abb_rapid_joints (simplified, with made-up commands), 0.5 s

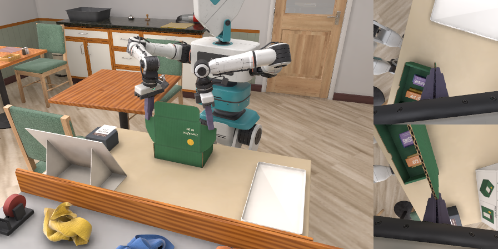R joints 107 22 -101 79 103 -97 -21, 508 -143 209, -4 -16 -99, 97 -24 0, 2. L joints 118 26 -114 93 -64 89 6, 448 147 210, -10 13 -99, 79 61 0, 2. Torso joints 340. Base. Camera 1542 728 845, -75 -48 -45, -54 84 -1
T_ROB_R: MoveAbsJ [107.0,21.7,-101.3,78.9,103.2,-97.3,-20.7], v10, fine, tool0;
T_ROB_R: g_MoveTo 1.8;
T_ROB_L: MoveAbsJ [118.1,25.8,-113.7,92.6,-63.8,88.6,6.4], v10, fine, tool0;
T_ROB_L: g_MoveTo 1.8;
Set_torso [339.7];
Set_base [0.0,0.0,0.0];

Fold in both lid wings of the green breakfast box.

T_ROB_R: MoveAbsJ [107.6,20.1,-102.9,76.7,111.8,-98.0,20.7], v80, fine, tool0;
T_ROB_R: g_MoveTo 0.0;
T_ROB_L: MoveAbsJ [119.3,23.9,-116.6,90.4,-54.5,85.3,45.7], v80, fine, tool0;
T_ROB_L: g_MoveTo 0.0;
Set_torso [338.1];
